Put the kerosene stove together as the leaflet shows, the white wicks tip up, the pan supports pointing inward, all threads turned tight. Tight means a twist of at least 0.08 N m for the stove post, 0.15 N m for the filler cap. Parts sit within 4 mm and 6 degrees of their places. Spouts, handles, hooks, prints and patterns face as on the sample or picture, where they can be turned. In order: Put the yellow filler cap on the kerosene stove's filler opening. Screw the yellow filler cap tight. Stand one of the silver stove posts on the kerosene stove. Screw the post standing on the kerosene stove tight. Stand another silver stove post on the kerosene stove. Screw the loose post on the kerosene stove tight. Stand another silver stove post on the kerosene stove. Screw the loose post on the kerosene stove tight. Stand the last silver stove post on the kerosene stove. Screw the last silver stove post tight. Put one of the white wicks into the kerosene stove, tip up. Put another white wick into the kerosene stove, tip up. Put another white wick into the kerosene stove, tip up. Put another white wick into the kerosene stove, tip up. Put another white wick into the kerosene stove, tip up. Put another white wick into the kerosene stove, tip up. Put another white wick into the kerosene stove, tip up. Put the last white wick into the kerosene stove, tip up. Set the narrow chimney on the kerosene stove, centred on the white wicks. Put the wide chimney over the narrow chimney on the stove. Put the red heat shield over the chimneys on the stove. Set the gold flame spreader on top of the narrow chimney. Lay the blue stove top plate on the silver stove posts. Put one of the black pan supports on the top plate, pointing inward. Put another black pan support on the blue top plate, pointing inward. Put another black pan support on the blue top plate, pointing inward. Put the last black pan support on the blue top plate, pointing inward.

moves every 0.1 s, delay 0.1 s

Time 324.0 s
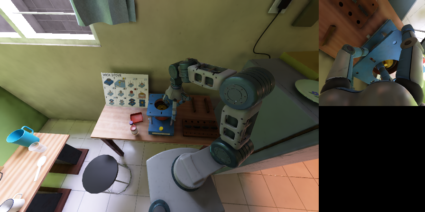C553 R526643360501600500400501506035t500474657i604500653m500528658r396500652e563553304 E489552

hold
R500499500t500509497m500479490
R500499500500500502500
hold
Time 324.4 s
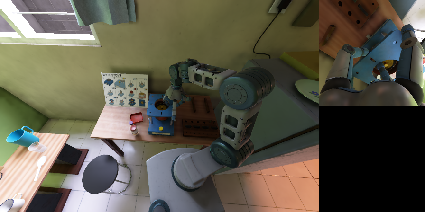C553 R527643361501600500400501506035t500474657i604500653m500528658r396500652e563553304 E489552

hold
hold
R501502500
R502506500500499500500
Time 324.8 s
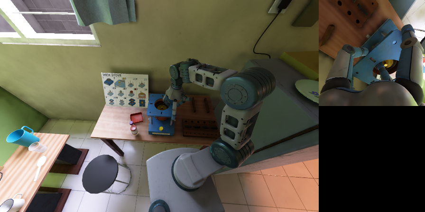C553 R527643361500600500400500506035t500474657i604500653m500528658r396500652e563553304 E489552

R501509500
R500509500
R500508500
R500507500
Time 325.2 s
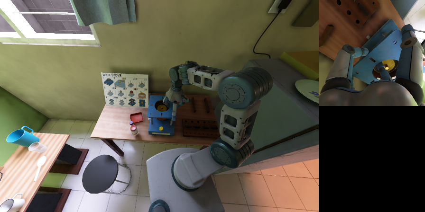C553 R527647361501600499400501505035t500474657i604500653m500528658r396500652e562554305 E489552

R500507500
R500507500
hold
R500501500501500501500
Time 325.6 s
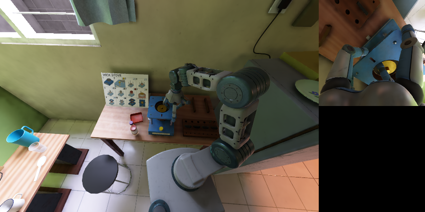C553 R527651361500600500400500505034t500474657i604500653m500528657r396500652e562554306 E489552

hold
hold
hold
R500500500500500500500t500505498i497500502m500489495r503500502
R500499500t500499500i499500500m500501500r501500500
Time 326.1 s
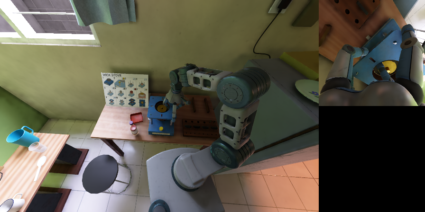C553 R527651361500600500400500505034t500474657i604500653m500527657r396500652e562554306 E489552

R500498500t500498500i499500500m500502500r501500500
R500496500t500496500i499500500m500504500r501500500
R500489500t500489500i504500498m500509500r494500497
R500481500t500488500i512500493m500512499r491500495
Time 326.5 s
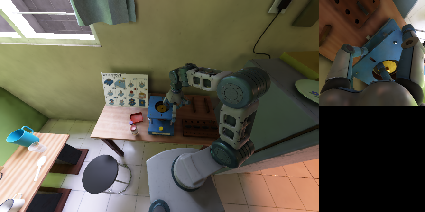C553 R527650361500600500400500505040t500472657i605500652m500531658r396500652e562554305 E489552

R502474498500503500500t500491500i516500489m500509499r485500490
R504472497500505500500i514500490m500504500r486500490
R503481498500504500500r489500492
Ri505500495m500499500r494500495
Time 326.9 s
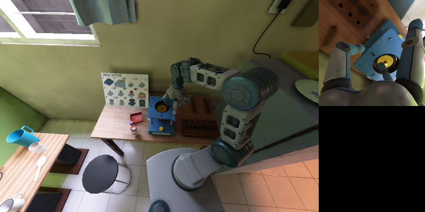C553 R528640360500600500400500509062t500460657i618500643m500541657r383500644e564552302 E489552

Rr497500497
hold
hold
Rt500497501i499500500m500502501r501500500
Rt500485504i492500506m500515504r508500506
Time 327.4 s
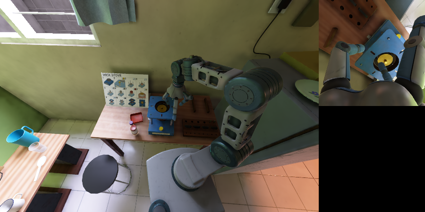C553 R528638360500600500401500510061t500460657i623500639m500540657r376500639e565552301 E489552

Rt500467504i482500513m500534504r519500513
Rt500457500i475500516m500545500r526500516
Rt500462497i477500514m500541497r523500514
Rt500477495
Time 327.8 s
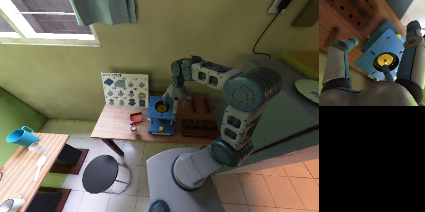C553 R528638360500600500401500510119t500430662i609500649m500568662r391500649e565552301 E489552

Rm500512497
Rt500497499i497500501
hold
R504500497500502500500t500513501i488500500m500489500r513500500
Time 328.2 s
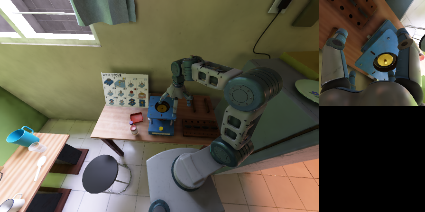C553 R528638360500600500401500510160t500407657i594500658m500593658r406500658e565552302 E489552

R511501493500505500500t500512500i488500500
R520502487500508500500t500511499i489500499m500489499
R528502481500512500500t500509499i490500499m500490499r510500499
R534503477500514500500t500511500i489500500m500490500r511500500
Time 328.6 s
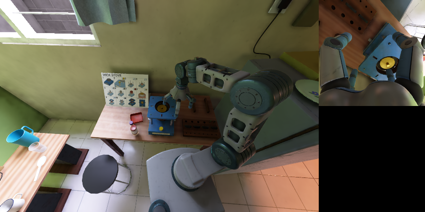C553 R534639356500600500402500519143t500420658i582500658m500582658r418500658e567551298 E489552

R537504475500515500500t500512500i488500500m500488500r511500500
R534509477499515500500t500512500i488500500m500488500r511500500
R529516481499514500500t500511500i489500500m500489500r511500500
R523527485499514500500t500512500i488500500m500489500r511500500
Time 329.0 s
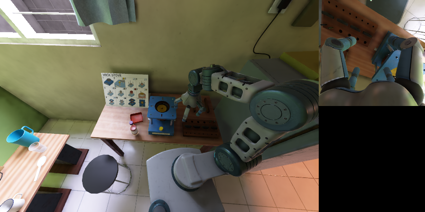C553 R548642347500600500408500540115t500434658i568500658m500568658r431500658e574549286 E489552

R517538488500516500500t500512500i488500500m500489500r511500500
R512545492500517499500t500512500i488500500m500489500r511500500e494507510
R508548495500517499500t500512500i488500500m500488500r512500500
R505545496500516500500t500512500i488500500m500488500r512500500
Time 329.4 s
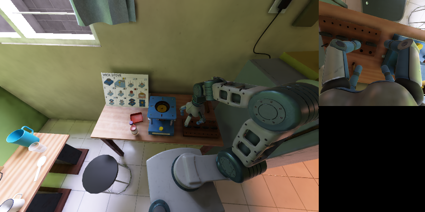C553 R555659342500600500420500560088t500449658i555500658m500556658r444500658e574550286 E489552

R502539499500514500500t500512500i488500500m500488500r512500500
R501529500501510500500t500512500i488500500m500487500r512500500
R500520499501506500500t500512500i488500500m500487500r513500500
R500511499t500506500i487500500m500487500r513500500
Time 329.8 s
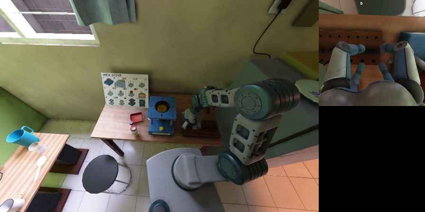C553 R556674341500600500432500574059t500463658i541500658m500542658r458500658e571554295 E489552

R500504500500501500500t500506500i489500500m500489500r512500500
Ri494500500m500494500r506500500
Rt500502499i498500499m500497499r503500499
Rt500506498i492500497m500492497r508500497
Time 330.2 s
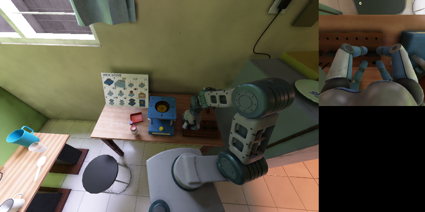C553 R556676341500600500433500575041t500471658i530500658m500530658r469500658e571555297 E489552

R500501500t500505500i495500500m500494500r506500500
R500506500m500496500r504500500
R500512500t500503501i498500501m500498501r502500501
R500513500t500504500i496500500m500496500r504500500
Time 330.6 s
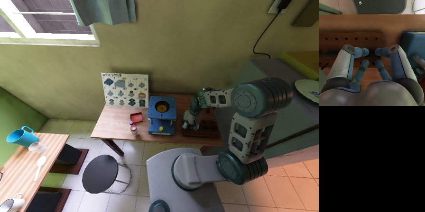C553 R556677341500600500433500575030t500476657i525500657m500525657r475500657e570556298 E489552

R500511500t500505500i495500500
R500506500t500505500m500496500r504500500
Rt500505500i496500500m500496500r504500500
Rt500505500i495500500m500496500r504500500
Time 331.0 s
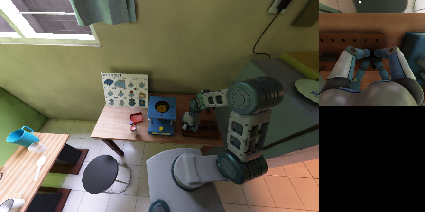C553 R556681341500600500433500575021t500481658i521500657m500521657r479500657e569558301 E489552

Rt500501500m500496500r504500500
Rt500501500i499500500m500499500r501500500
Rt500506497i493500497m500493497r507500497
R500499500t500511495i487500493m500487493r514500493
R500497500t500513493i482500490m500482490r519500490
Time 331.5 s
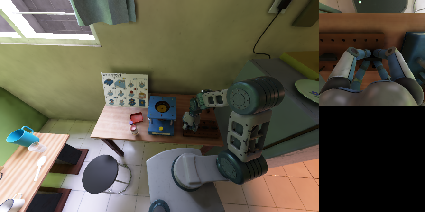C553 R556681341500600500433500575017t500483658i518500658m500519658r481500658e569557301 E489552

R500491500
R500482500500496500500t500509495i487500493m500486493r514500492
R498470500500483500500t500507496i490500495m500489495r511500494
R496460501500468500500
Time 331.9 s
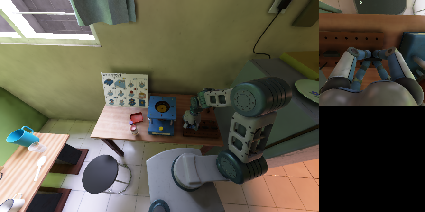C553 R556676341500600500430500571014t500484657i516500657m500517657r482500657e570556298 E489552

R492454503500458500500t500509496i488500494m500488494r513500494
R488452505500453500500t500510495i486500492m500486492r515500492
R482453507499451500500t500511494i485500491m500484491r517500491
R475456509499451500500
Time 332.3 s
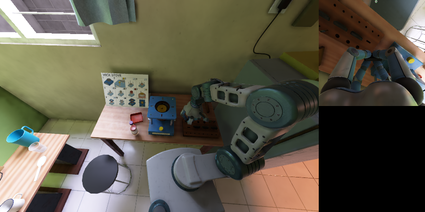C553 R552656343500600501402500517014t500484657i516500656m500517656r482500657e574550288 E489552

R469461511500451500500t500511495i485500492
R464466512500451500500
R460471514500451499500
R457476515500451499500
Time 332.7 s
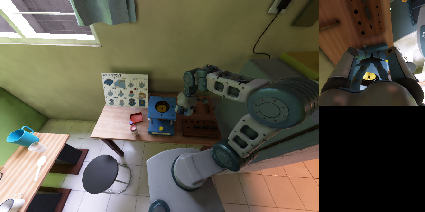C553 R539640347500600500414500448014t500485657i516500656m500517656r482500657e573549288 E489552

R454481516500452500500
R453485516500452500500e477506526
R453488516500451500500
R452490515500451500500
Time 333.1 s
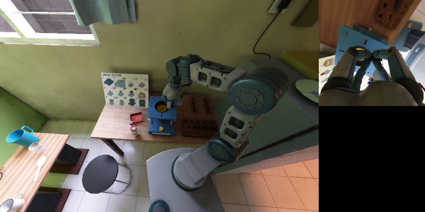C553 R520632353501600500469500405014t500485657i516500656m500517656r482500657e565550298 E489552

R451493517500451501500
R453497517500453501500
R460504514500458501500
R468511511501464500500
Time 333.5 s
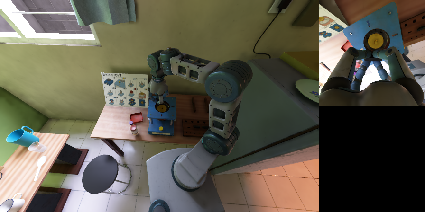C553 R500630360500600499537499407014t500485657i516500656m500517656r482500657e553552310 E489552

R481514506501474500500
R492512502501485501500
R499508500500494501500
R500505500
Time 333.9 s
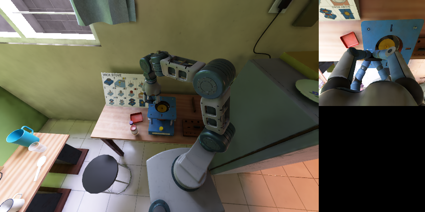C553 R493635362500600500566500424014t500485657i516500656m500517656r482500657e545555316 E489552

hold
R500501500
hold
hold
R500505500
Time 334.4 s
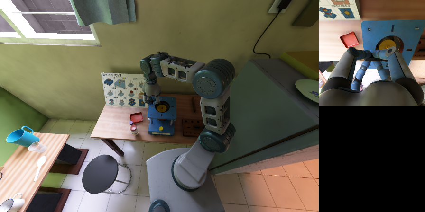C553 R492636362500600500566500425014t500485657i516500656m500517656r482500657e545555316 E489552

R500509500
R500511501
R500510500
R500509500m499484492
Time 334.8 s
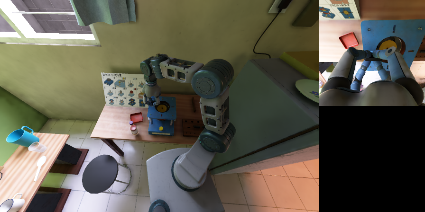C553 R492640362500600500566500425014t500485657i516500656m500517656r482500657e544555316 E489552

R500508500m499484492
R500508500m499484492
R500507500i486499493m499484492
R500504500m499484492
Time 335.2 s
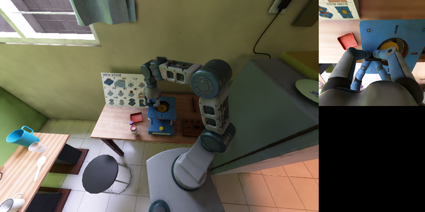C553 R492643362500600500566500425014t500485657i516500656m500517656r482500657e544556317 E489552

R500501500m499484492
Rm499484492r517499491
Rm499484492r517499491
Rm499484492r517499491
Rt500505497i492500496m499492496r509500495
Rt500501500i500500499m500500499r499500500
Rt500498500i502500500m500502500r498500500
Rt500496500i504500500m500504500r496500500
Rt500488500i511500500m500511500r490500500
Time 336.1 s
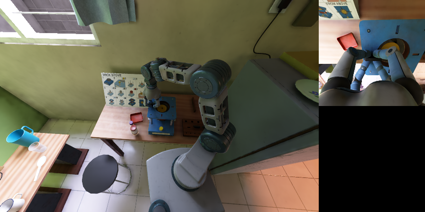C553 R492644363500600500566500425017t500483657i518500656m500519657r480500657e544556317 E489552

Rt500483500i516500500m500516500r485500500
Rt500487500i512500501m500511501r488500501
Rt500495500i506500501m500505501r495500501
Ri501500501
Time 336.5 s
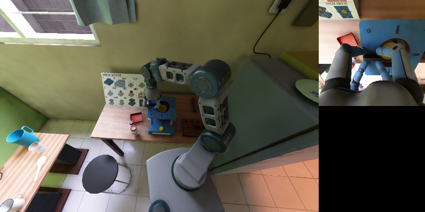C553 R492645362500600500566500425045t500468657i531500657m500532657r468500657e543556317 E489552

Rm500499500
Ri499500500r501500500
R500499500
R500493500
R500483500
R502477500500501500500
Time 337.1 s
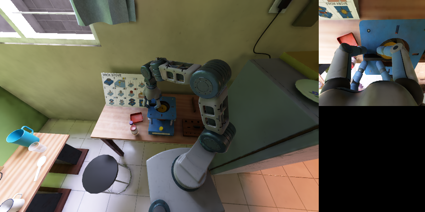C553 R492643362500600500566500425045t500468657i532500658m500532657r468500658e544556317 E489552

R504475499500504500500
R513480496500513500500
R525488493500524500500
R538497489500534500500
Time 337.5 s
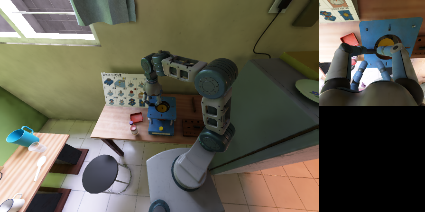C553 R495634362500600500559500419045t500468657i532500657m500532657r468500658e547554314 E489552

R546503487500542500500
R550507485499547500500
R552509485499549500500
R552511485499548500500
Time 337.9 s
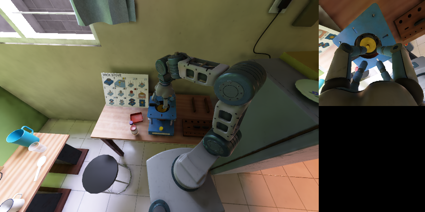C553 R513634357499600500505500400045t500468657i532500657m500532657r468500658e560550305 E489552

R551512485499548499500
R551513486499548499500
R550514486500549500500
R550517486500549500500
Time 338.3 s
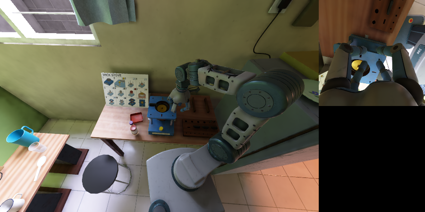C553 R535640351500600500439500421045t500468657i532500657m500532657r468500658e570549293 E489552

R548520486499548499500
R546525487499548499500
R544529487500548500500
R540534488500548500500
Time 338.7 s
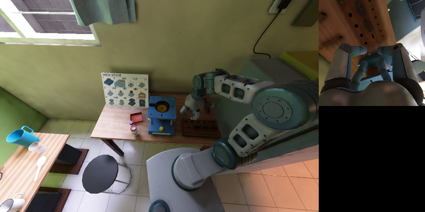C553 R555648345500600500402500481045t500468657i532500657m500532657r468500658e576548285 E489552

R533540490500548499500
R525543493500545499500e502507518
R516541495500541500500e502510522
R509534497500531500500
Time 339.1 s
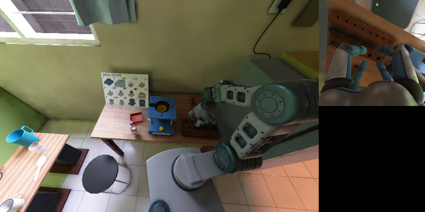C553 R570665341500600500412500548045t500468657i532500657m500532657r468500658e577550289 E489552

R503524500500520500500
R501513500501510499500
R500504499501504500500
hold
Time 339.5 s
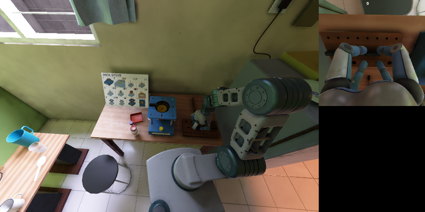C553 R572676340500600500433500574045t500468657i532500657m500532657r468500658e577553297 E489552

hold
R500506500t500504500i495500500m500495500r506500500
R500512501
R500513501t500504500i495500500
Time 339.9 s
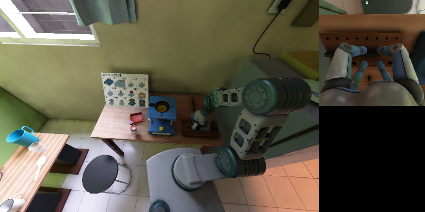C553 R572677340499600500434499575043t500469657i531500657m500531657r469500658e577554298 E489552

R500510500t500504500i495500500m500495500r506500500
R500506499t500504500i495500500m500495500r506500500
Rt500504500i495500500m500495500r506500500
Rt500504500i495500500m500495500r506500500
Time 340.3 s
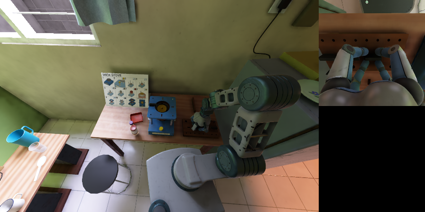C553 R572681340499600500433500575032t500474657i525500657m500525657r476500658e577555302 E489552

Rt500504500i495500500m500495500r506500500
Rt500504500i495500500m500495500r506500500
Rt500504500i495500500m500495500r506500499
Rt500499500i499500500m500495500r501500499
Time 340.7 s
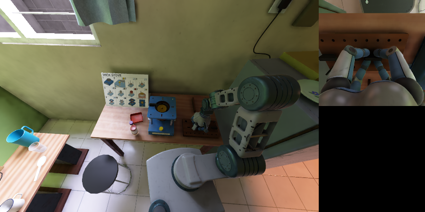C553 R572681340499600500433499575022t500479657i520500658m500520658r482500658e577555302 E489552

Rt500502499i495500498m500495498r506500497
R500499500t500507496i488500493m500489494r513500493
R500497500t500512494i482500490m500484490r519500490
R500491500i481500490m500483491r519500490
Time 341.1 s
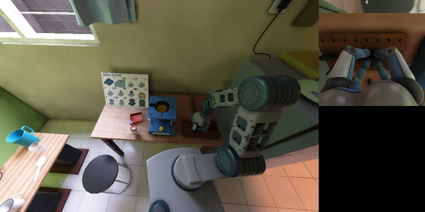C553 R572681340499600500433499575018t500480657i518500657m500517657r484500657e577555301 E489552

R499484500500498499500m500484491
R498473501500492499500i483500491r517500491
R496464503500486500500
R491457506499480500500
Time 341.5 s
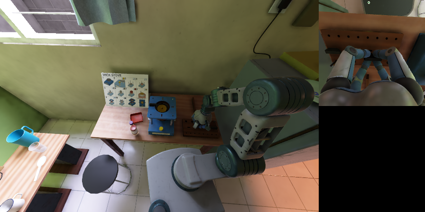C553 R572672341500600500428500569016t500481656i517500657m500516657r485500657e577553296 E489552

R484455510499477500500
R476457515500475500500
R470461518500474500500
R465467521500474500500
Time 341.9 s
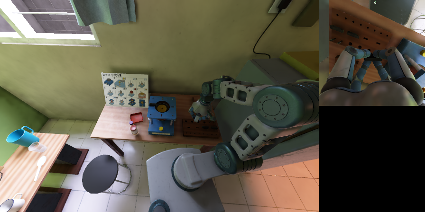C553 R564654345500600500409500541016t500481656i517500657m500516657r485500657e577549286 E489552

R462471524499475500500
R460476525499475500500
R458480525500475500500
R457483525500475500500
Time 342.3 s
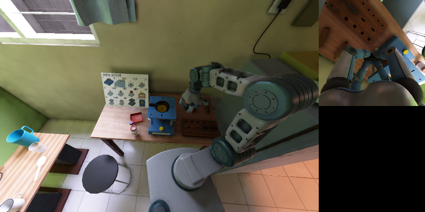C553 R548642355500600500400500505016t500481656i517500657m500516657r485500657e573549292 E489552

R457485526500475500500
R457486527500475501500
R456487526500475501500
R456489526501475500500
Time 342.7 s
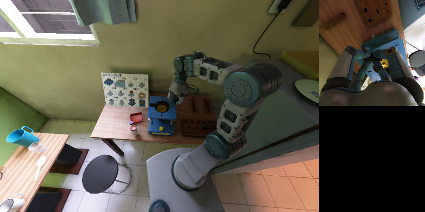C553 R529636366500600499405500468016t500481656i517500657m500516657r485500657e565550304 E489552

R457492526501476500500
R463497522501480500500e476512526
R472503517500484500500
R484507510500489501500
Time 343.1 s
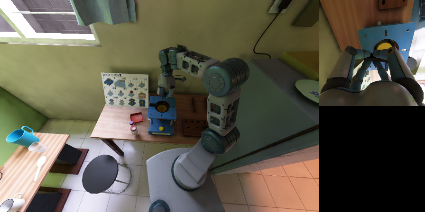C553 R512633375501600500420500440016t500481656i517500657m500516657r485500657e554554316 E489552

R492509505501494501500t500509496i482499490r517499491
R498507501
R500504499500499500500i482499490r517499491
R500502500500500500500i483499491r517499491
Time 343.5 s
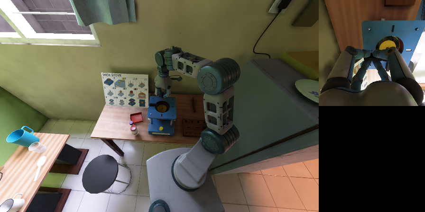C553 R509637377500600500426500433016t500481656i517500657m500516657r485500657e550556320 E489552

R500501500i483499491r517499491
R500500500i483499490r517499491
Ri483499490r517499491
Ri483499490r517499491
Ri483499491r517499491
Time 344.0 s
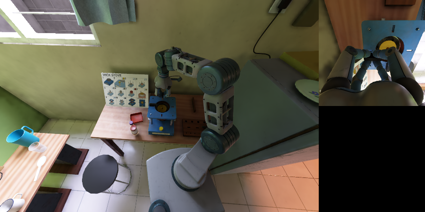C553 R509637378500600500426500433016t500481656i517500657m500516657r485500657e550556320 E489552

Ri483499491r517499491
R500502500500499500500i483499491r517499491
R500506500500497500500i483498491r517498491
R500509500500497500500i483498491r517498491
R500510500i483498491r517498491
